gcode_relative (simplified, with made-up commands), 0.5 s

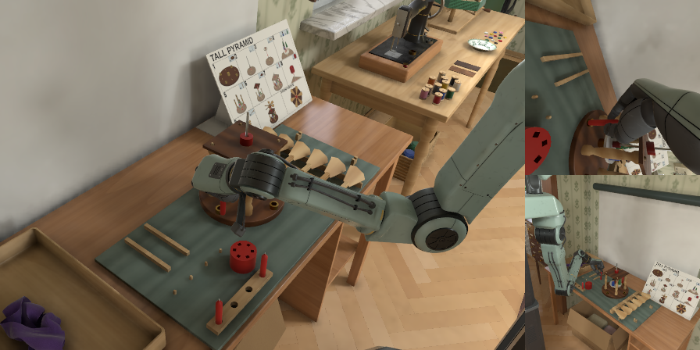R 570 214 133, 21 -53 -82, 96 28 7, 0, tips 20 42 148, 22 69 150, 8 54 76, -14 51 68. Base. Camera 30 777 821, 48 -62 -62, -75 -66 8

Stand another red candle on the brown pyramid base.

G91 G1 X33.2 Y-27.3 Z-20.0 A0.0 B0.0 C0.0 S0.0
